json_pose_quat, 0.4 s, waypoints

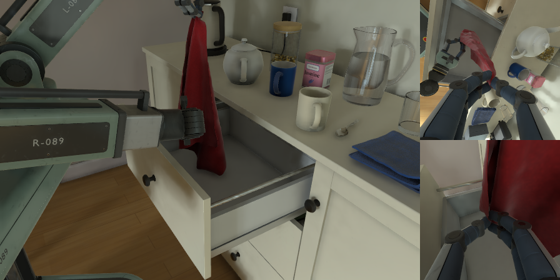R 387 324 762, -13 84 -52, 99 16 1, 0, tips 0 -7 146, 12 4 148, -12 2 147. L 438 344 1095, 30 16 -94, 63 71 32, 0, tips 0 7 147, 12 -3 148, -12 -4 148. Camera 436 -549 1225, 3 87 -50, 100 -4 0
{"right": {"position": [0.387, 0.324, 0.762], "rotation": [0.369, -0.563, -0.665, -0.322], "gripper": 0.000, "thumb": [0.000, -0.007, 0.146], "index": [0.012, 0.004, 0.148], "middle": [-0.012, 0.002, 0.147]}, "left": {"position": [0.438, 0.344, 1.095], "rotation": [0.113, 0.357, 0.918, 0.131], "gripper": 0.000, "thumb": [0.000, 0.007, 0.147], "index": [0.012, -0.003, 0.148], "middle": [-0.012, -0.004, 0.148]}}

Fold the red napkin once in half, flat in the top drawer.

{"right": {"position": [0.405, 0.294, 0.765], "rotation": [0.347, -0.556, -0.692, -0.304], "thumb": [0.000, 0.001, 0.143], "index": [0.012, -0.004, 0.145], "middle": [-0.012, -0.004, 0.144]}, "left": {"position": [0.433, 0.355, 1.091], "rotation": [0.132, 0.194, 0.966, 0.110], "thumb": [0.000, -0.002, 0.143], "index": [0.012, 0.004, 0.145], "middle": [-0.012, 0.003, 0.145]}}
